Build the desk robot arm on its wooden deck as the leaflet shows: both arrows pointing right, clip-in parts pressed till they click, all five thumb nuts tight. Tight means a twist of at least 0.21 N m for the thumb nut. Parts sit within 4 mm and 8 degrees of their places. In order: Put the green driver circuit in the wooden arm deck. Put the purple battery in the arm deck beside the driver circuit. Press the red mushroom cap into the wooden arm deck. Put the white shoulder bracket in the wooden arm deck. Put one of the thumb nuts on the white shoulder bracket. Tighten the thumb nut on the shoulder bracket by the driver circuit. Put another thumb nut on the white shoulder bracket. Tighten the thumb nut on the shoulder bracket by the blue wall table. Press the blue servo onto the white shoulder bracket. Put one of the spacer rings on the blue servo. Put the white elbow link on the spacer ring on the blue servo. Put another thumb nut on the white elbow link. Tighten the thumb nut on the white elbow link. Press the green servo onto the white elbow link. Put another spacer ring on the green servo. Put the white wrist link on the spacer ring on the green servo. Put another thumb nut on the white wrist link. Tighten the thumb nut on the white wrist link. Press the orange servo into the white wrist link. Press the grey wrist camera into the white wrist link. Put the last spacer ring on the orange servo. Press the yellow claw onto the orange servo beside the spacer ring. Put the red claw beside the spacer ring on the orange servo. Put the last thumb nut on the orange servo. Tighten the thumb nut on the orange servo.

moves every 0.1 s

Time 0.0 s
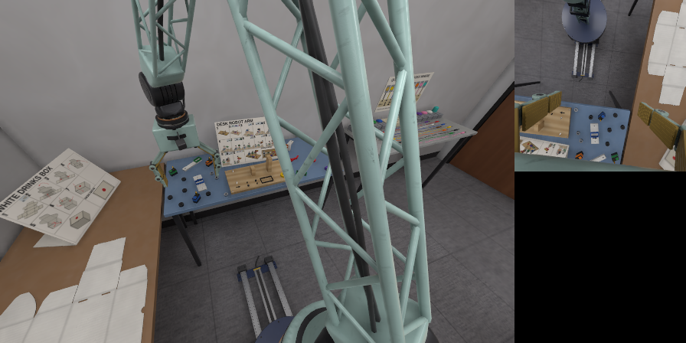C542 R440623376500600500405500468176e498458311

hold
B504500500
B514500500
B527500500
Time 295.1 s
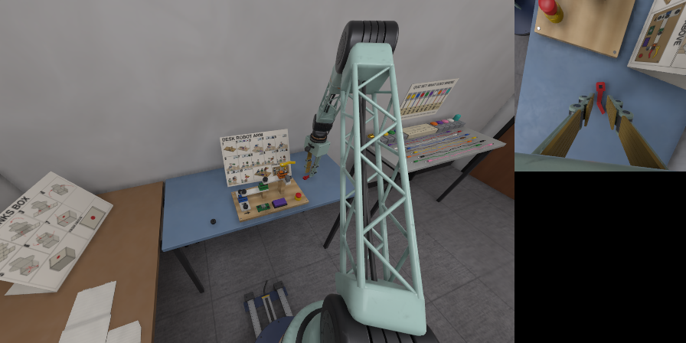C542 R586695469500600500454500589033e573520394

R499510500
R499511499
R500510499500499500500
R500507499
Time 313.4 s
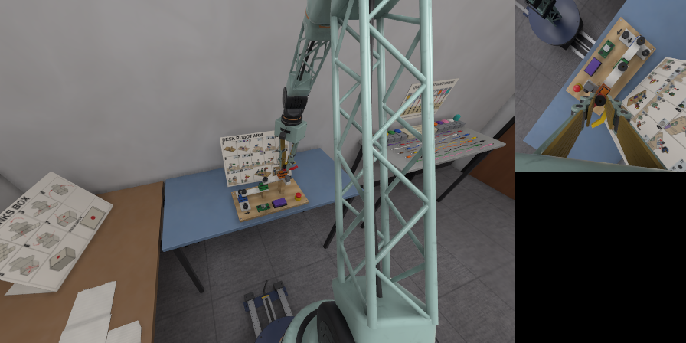C542 R539650433500600500430500571026e544476357

R500503500500542500500
R500503500500542500500
R500503500500542500500
R500503500500543501500
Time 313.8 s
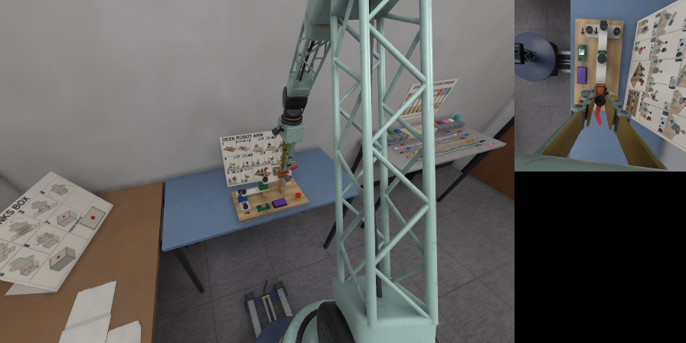C542 R539651433500600500484500599026e544476357

R500503500500543500500
R500503500500542500500
R500503500500542500500
R500503500500542501500
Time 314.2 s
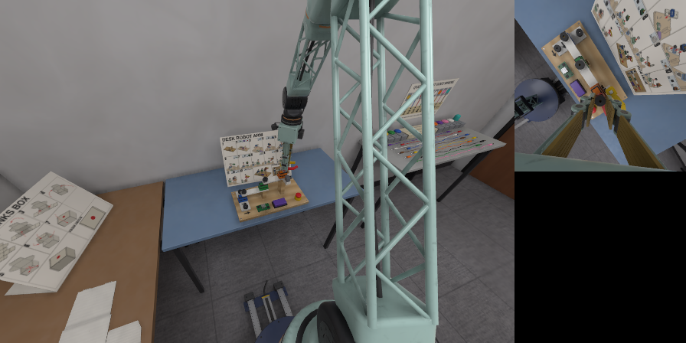C542 R539651433500600500545500589026e544476357

R500503500500542501500
R500503500500542500500
R500503500500542500500
R500503500500542500500
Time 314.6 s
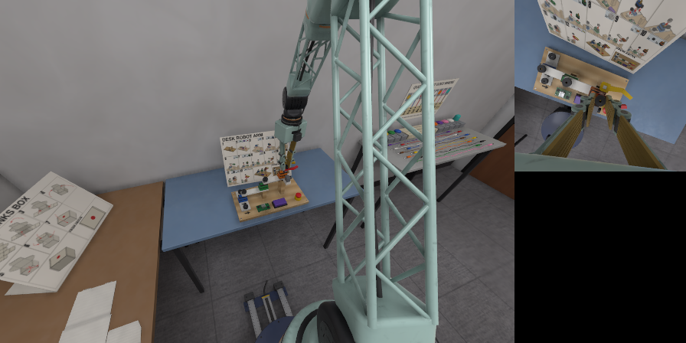C542 R539651433500600500589500546026e544475357

R500503500500533500510
R500502500500516500500
hold
R500501500
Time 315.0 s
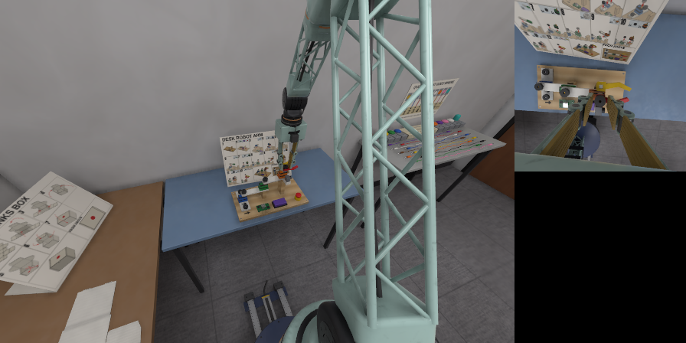C542 R539651433500600500597500526036e544476357

hold
hold
R500500500500484500500
R500499500500467500500
R500499500500460500500
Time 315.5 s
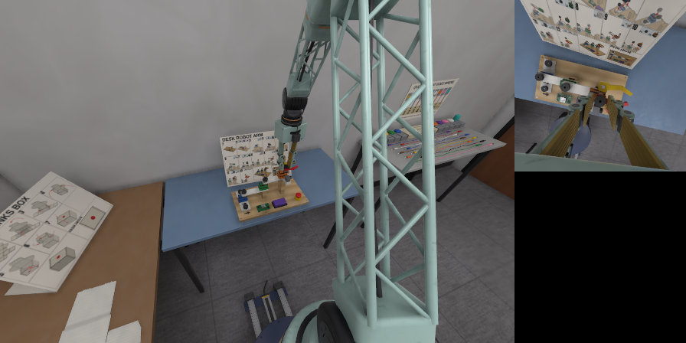C542 R539651433500600500588500548036e544476357

R500499500500459500500
R500499501500459500500
R500499500500460500500
R500499500500460500500
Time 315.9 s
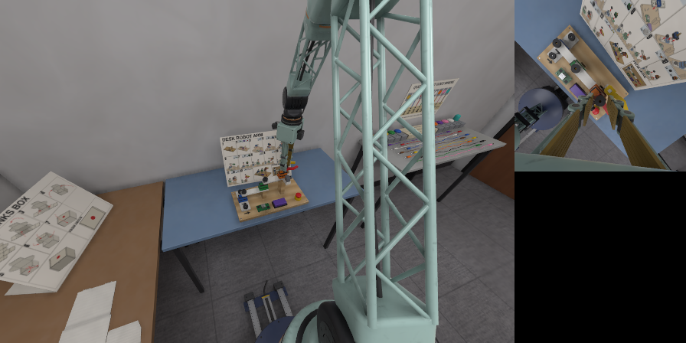C542 R539651433500600500545500589036e544475357

R500500500500460500500
R500500500500460500500
R500500500500460500500
R500500500500460500500
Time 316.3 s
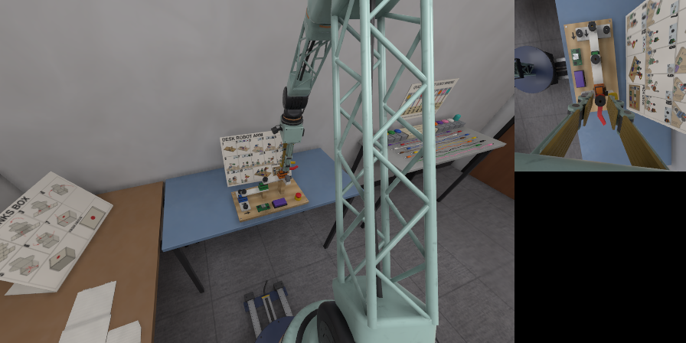C542 R539650433500600500486500599036e544475357

R500500500500460500500
R500501500500460500500
R500500500500460500500
R500500500500460500500
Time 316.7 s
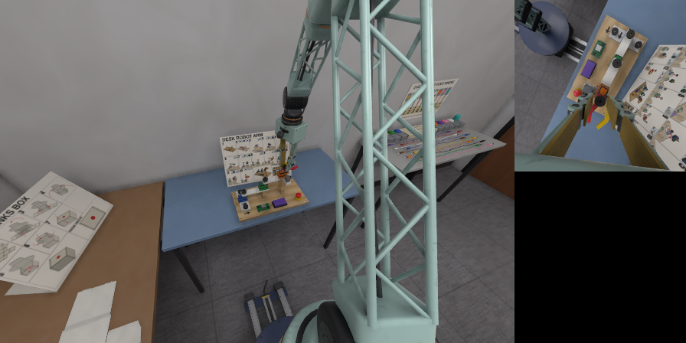C542 R539651433499600500432500574036e544476357

R500500500500460499500
R500500500500460499500
R500500500500460500500
R500500500500460500500
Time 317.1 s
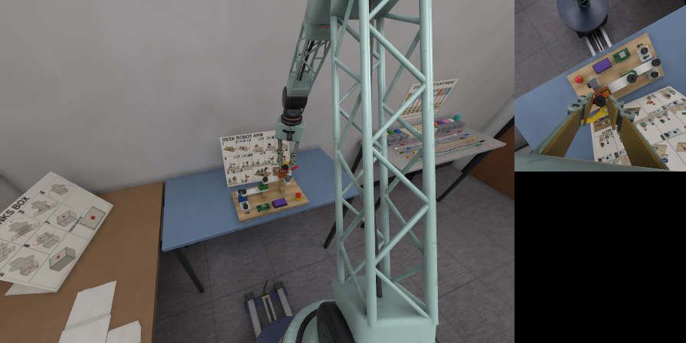C542 R539650433500600500402500522036e544476357

R500500500500460500500
R500500500500460500500
R500500500500460500500
R500500500500460500500
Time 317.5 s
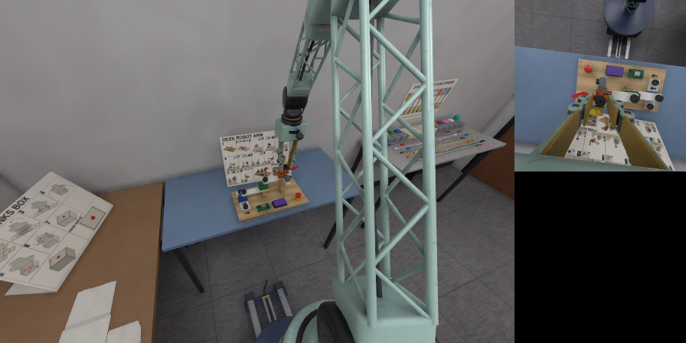C542 R539650433500600500407500463036e544476357

R500500500500460500500
R500500500500460500500
R500500500500460500500
R500500500500460500500
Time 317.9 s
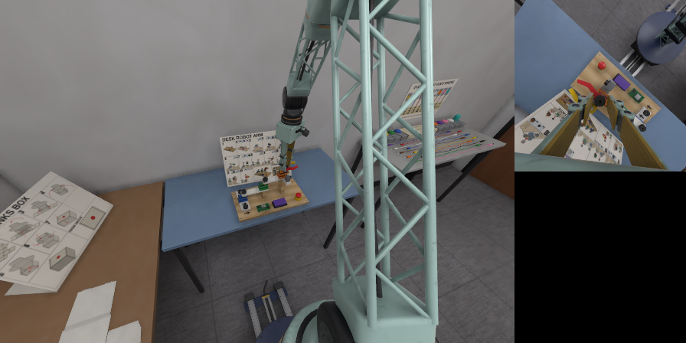C542 R539650433500600500445500417036e544476357

R500500500500461500500
R500500500500460500500
R500501500500460500500
R500500500500460500500
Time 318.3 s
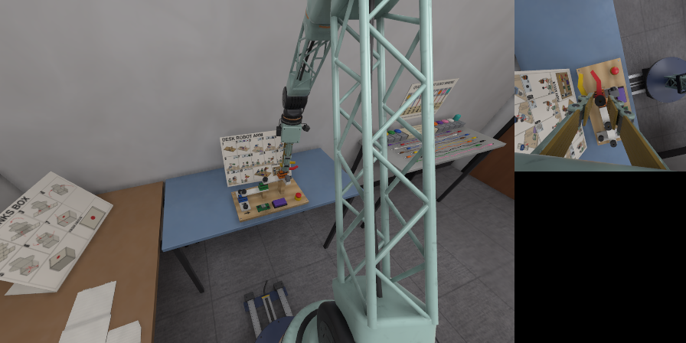C542 R539651433500600500501500400036e544476357

R500500500500460500500
R500500500500460500500
R500500500500460500500
R500500500500460500500
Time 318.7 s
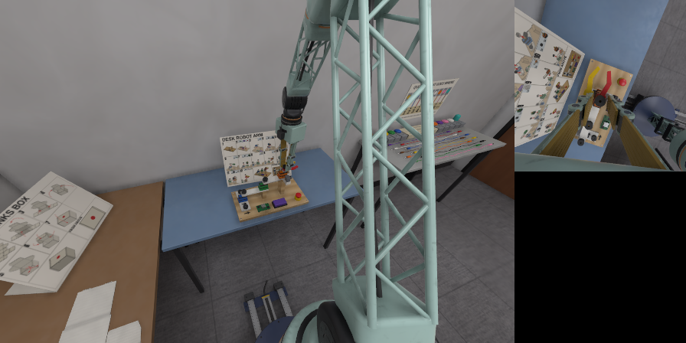C542 R539651433500600500558500418036e544476357

R500500500500460500500
R500500500500460500500
R500500500500460501500
R500500500500463501463
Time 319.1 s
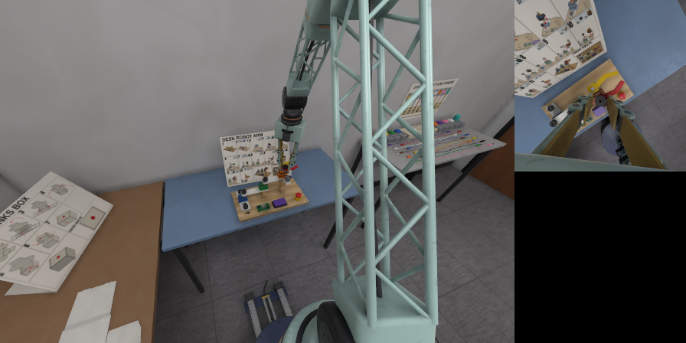C542 R539650433500600500594500465036e544476357

R500500500500476500500
R500500500
hold
hold
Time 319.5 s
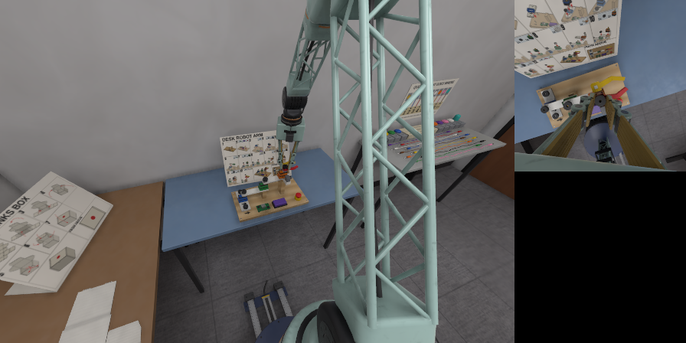C542 R539650433500600500599500486027e544476357

hold
hold
hold
R500500500500517500500
R500500500500534500500
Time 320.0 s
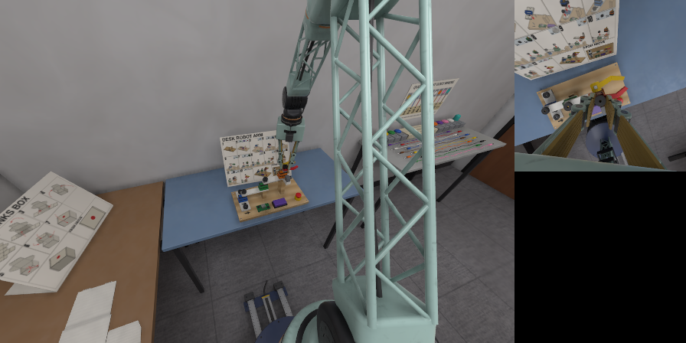C542 R539650433500600500597500477026e544476357

R500500500500540500500
R500500500500540500500
R500500500500540500500
R500500500500540500500
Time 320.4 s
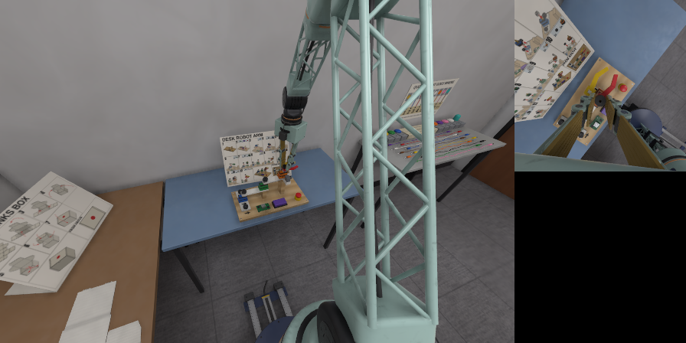C542 R539651433500600500567500426026e544476357

R500500500500540500500
R500500500500541500500
R500500500500541500500
R500500500500540500500
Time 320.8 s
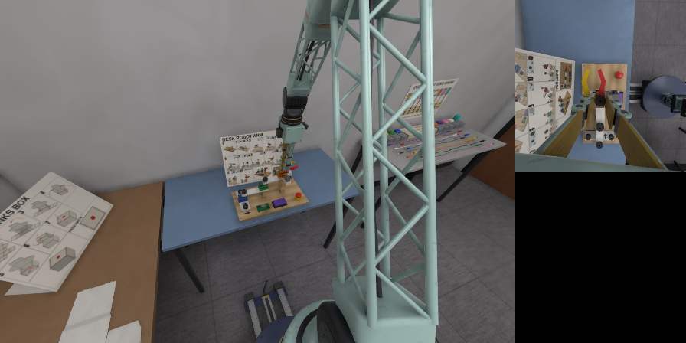C542 R539651433500600500512500401026e544476357

R500500500500540500500
R500500500500540500500
R500500500500540500500
R500500500500540500500
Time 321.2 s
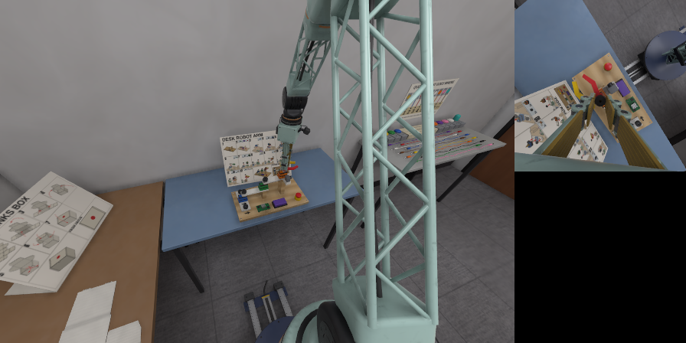C542 R539651433500600500454500411026e544476357

R500500500500540500500
R500500500500540500500
R500500500500541500500
R500500500500541500500
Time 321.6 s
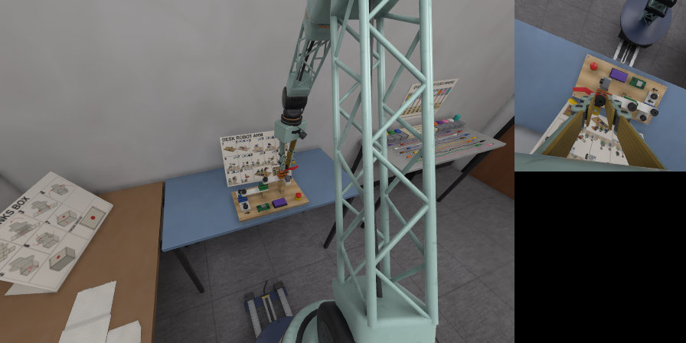C542 R539651433500600500412500453026e543476357

R500500500500540500500
R500500500500540501500
R500500500500540501500
R500500500500540500500
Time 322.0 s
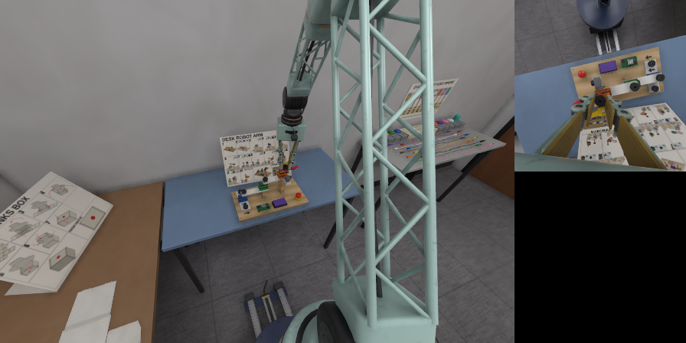C542 R539651433500600500401500512026e544476357

R500500500500540500500
R500500500500540501500
R500500500500540501500
R500500500500541500500
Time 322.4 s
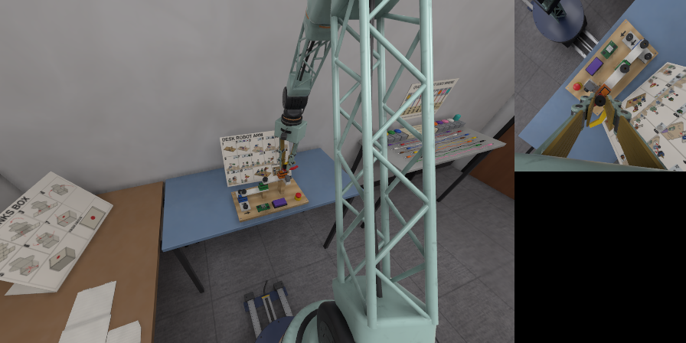C542 R539651433500600500425500566026e544476357

R500500500500540500500
R500500500500540501500
R500500500500540501500
R500500500500540500500
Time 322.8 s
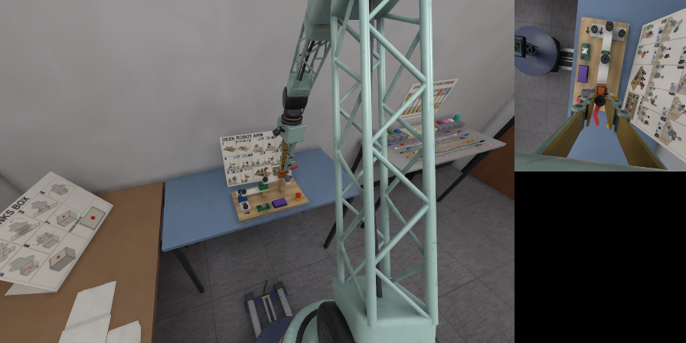C542 R539651433500600500475500597026e544476357

R500500500500540500500
R500500500500541500500
R500500500500541500500
R500500500500540500500
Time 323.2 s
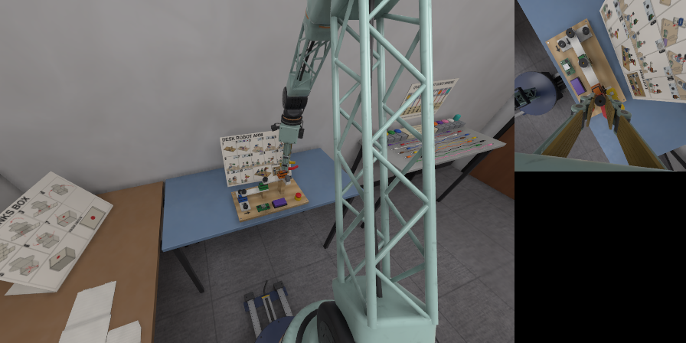C542 R539651433500600500535500594026e544476357

R500500500500540500500
R500500500500540500500
R500500500500540500500
R500500500500540500500
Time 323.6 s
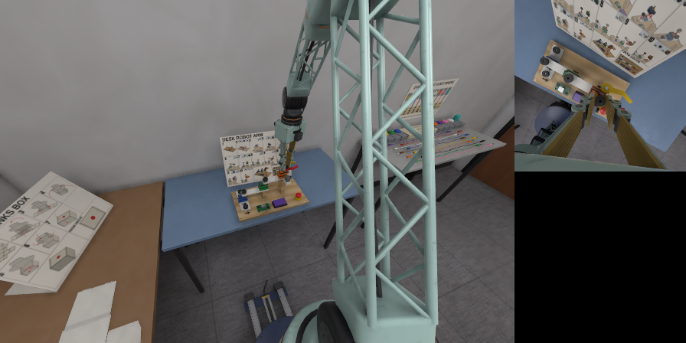C542 R539651433500600500582500557026e544476357

R500500500500538500510
R500500500500524500500
hold
hold
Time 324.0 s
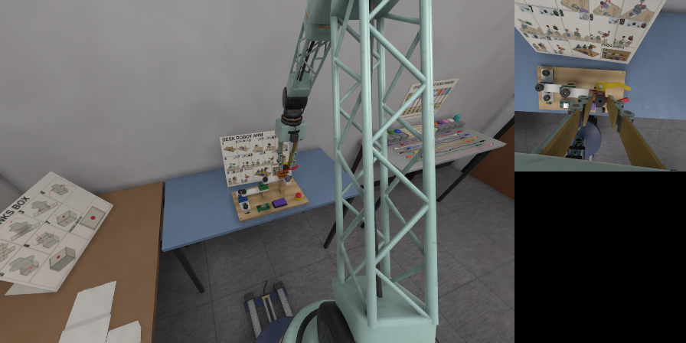C542 R539651433500600500597500524037e544476357

hold
hold
R500500500500483500500
R500500500500467500500
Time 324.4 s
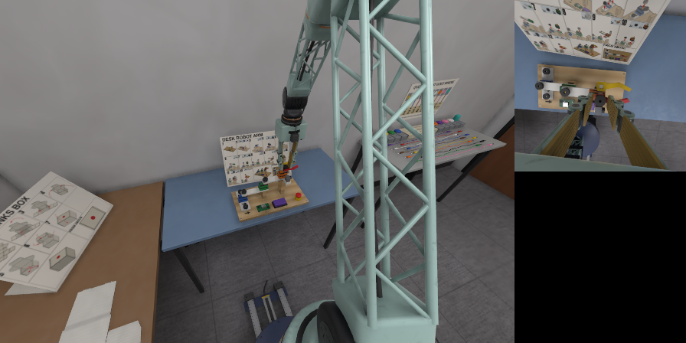C542 R539651433500600500594500533037e544476357

R500500500500460500500
R500500500500459500500
R500500500500459500500
R500500500500460500500
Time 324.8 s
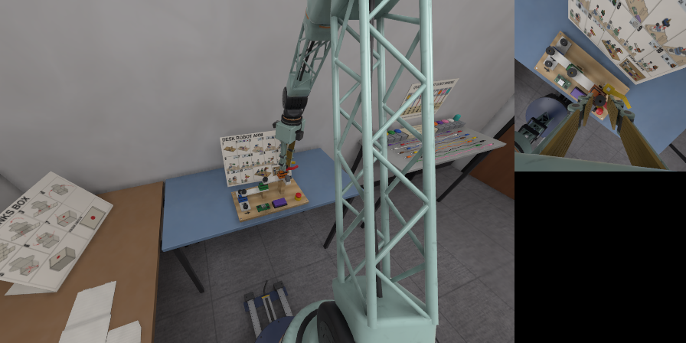C542 R539651433500600500558500581037e544476357

R500500500500460500500
R500500500500460500500
R500500500500460500500
R500500500500460500500
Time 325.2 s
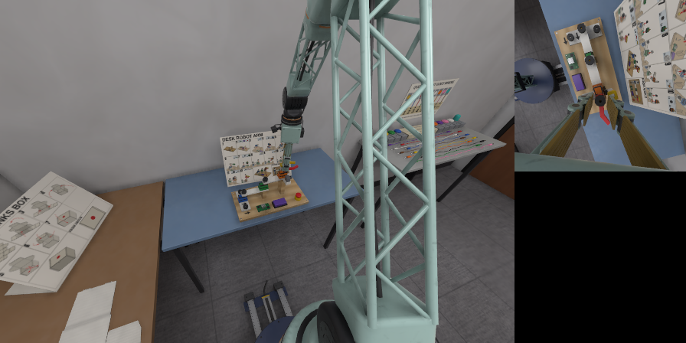C542 R539651433500600500502500600037e544476357

R500500500500460500500
R500500500500460500500
R500500500500460500500
R500500500500460500500
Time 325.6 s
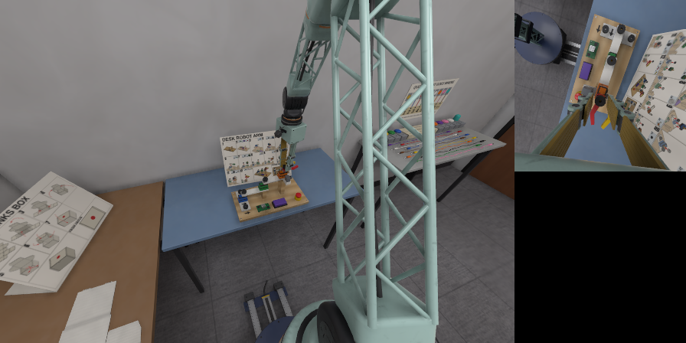C542 R539651433500600500445500584037e544476357

R500500500500460500500
R500500500500460500500
R500500500500460500500
R500500500500460500500
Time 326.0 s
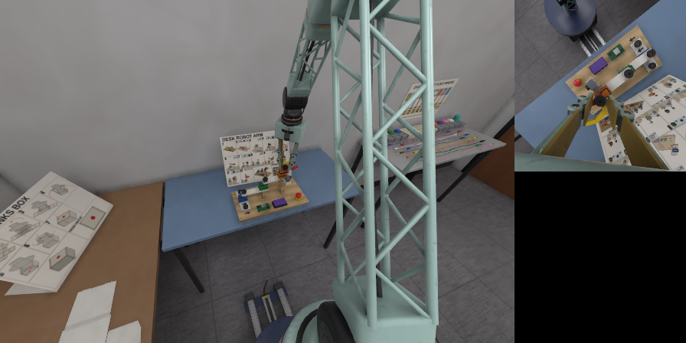C542 R539651433500600500407500538037e544476357

R500501500500460500500
R500501500500460500500
R500500500500460500500
R500499500500460500500
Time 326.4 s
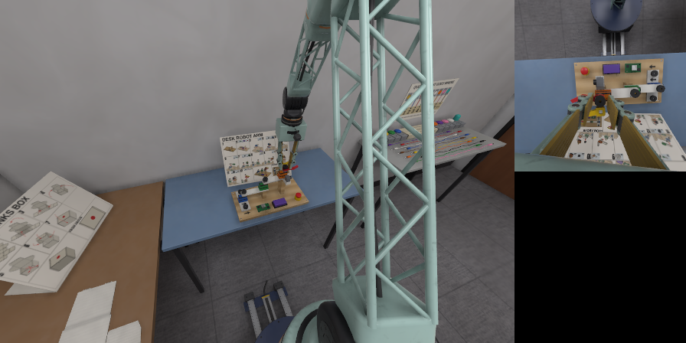C542 R539651433500600500402500479037e544476357

R500500500500460500500
R500500500500460500500
R500500500500460500500
R500500500500460500500
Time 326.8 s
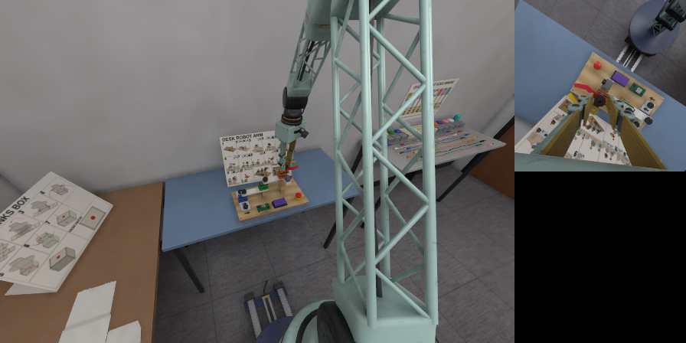C542 R539651433500600500432500427037e544476357

R500500500500460500500
R500500500501460500500
R500500500501460500500
R500500500500460500500
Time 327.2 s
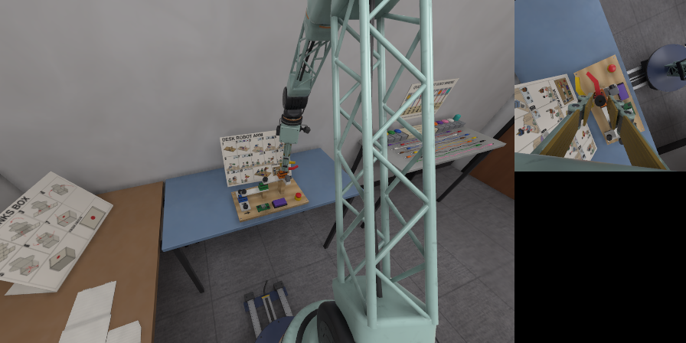C542 R539651433500600500485500401037e544476357

R500500500500460500500
R500500500500460500500
R500500500500460500500
R500500500500460500500
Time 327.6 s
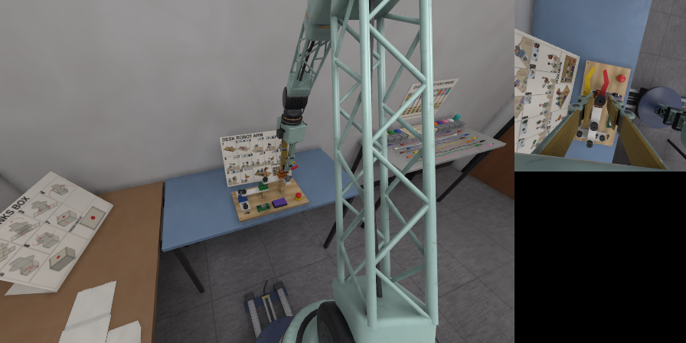C542 R539651433500600500544500410037e544476357

R500500500500460500500
R500500500500460500500
R500500500500460500500
R500500500500460500500
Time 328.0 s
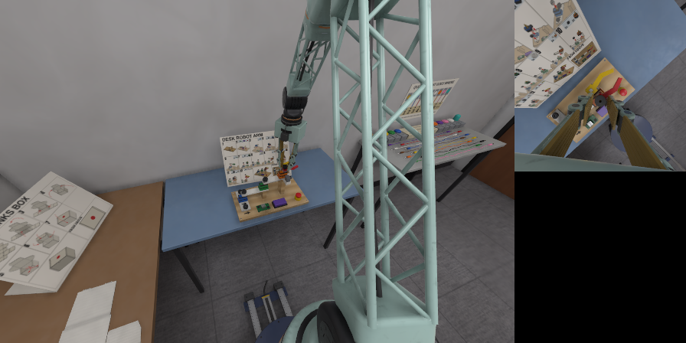C542 R539651433500600500587500451037e544476357

R500500500500462500463
R500501500500477500500
R500500500500492500500
hold
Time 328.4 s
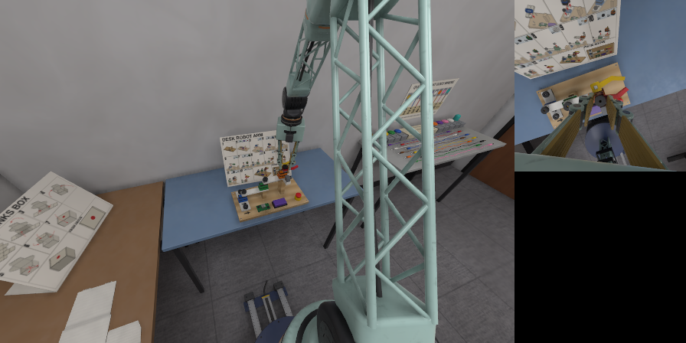C542 R539651433500600500599500485027e544476357

hold
hold
hold
hold
R500500500500517500500
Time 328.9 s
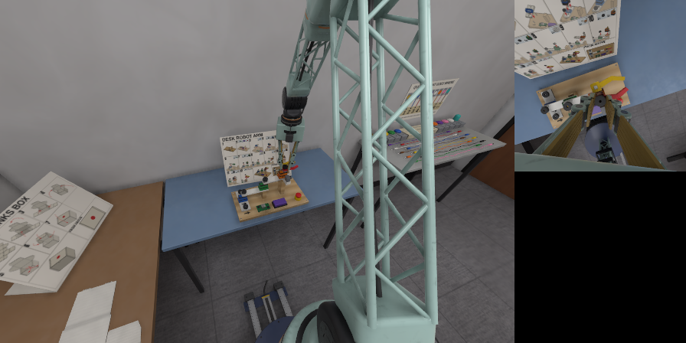C542 R539651433500600500599500485026e543476357

R500500500500534500500
R500500500500540500500
R500500500500540500500
R500500500500540500500
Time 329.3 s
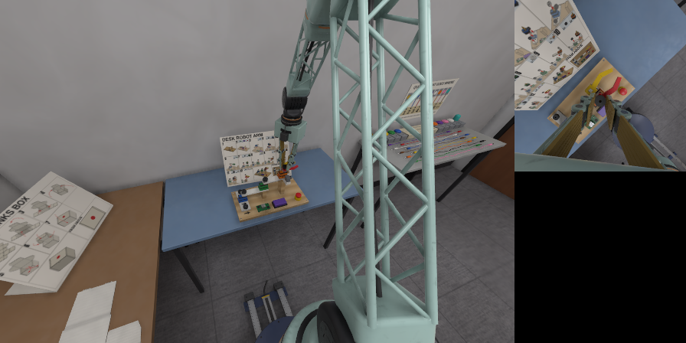C542 R539651433500600500577500436026e544476357

R500500500500540500500
R500500500500540500500
R500500500500540500500
R500500500500540500500
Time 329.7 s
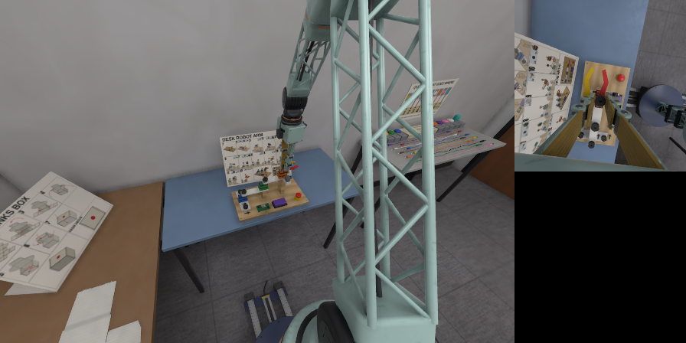C542 R539651433500600500527500404026e544476357

R500500500500540500500
R500500500500540500500
R500500500500540500500
R500500500500540500500
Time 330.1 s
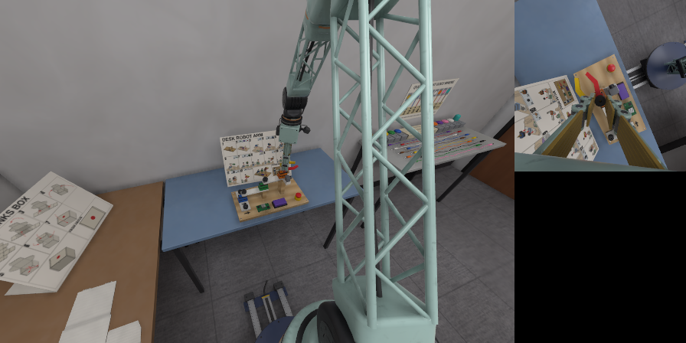C542 R539651433500600500468500405026e544476357

R500500500500540500500
R500500500500541500500
R500500500500541500500
R500500500500540500500
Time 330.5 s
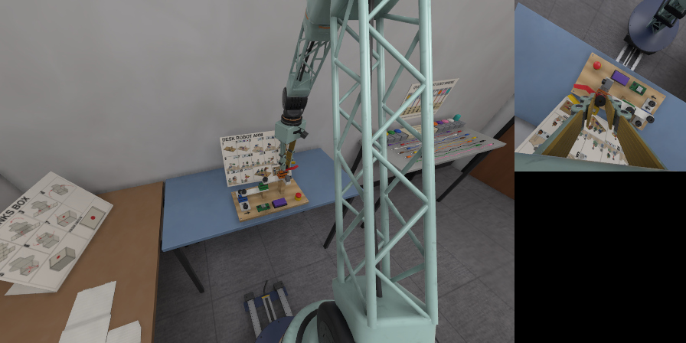C542 R539651433500600500419500441026e544476357

R500500500500540500500
R500500500500540500500
R500500500500540500500
R500500500500540500500
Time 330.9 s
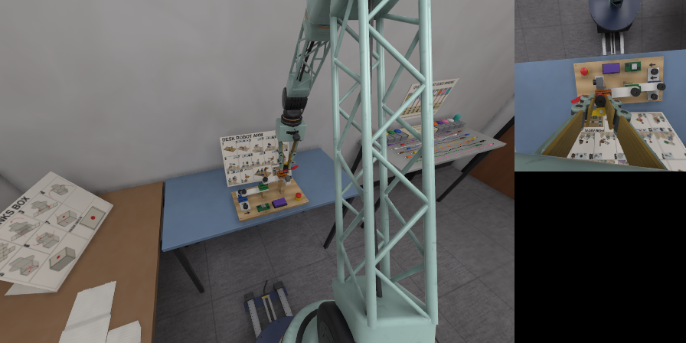C542 R539651433500600500400500497026e543476357

R500500500500540501500
R500500500500540501500
R500500500500540500500
R500500500500540500500
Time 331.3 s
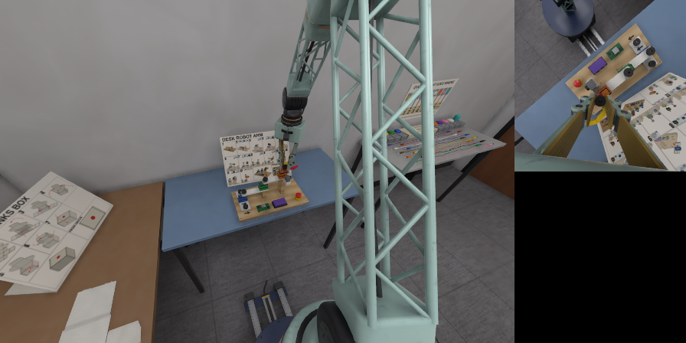C542 R539651433500600500416500554026e543476357

R500500500500540501500
R500500500500540501500
R500500500500540500500
R500500500500540500500
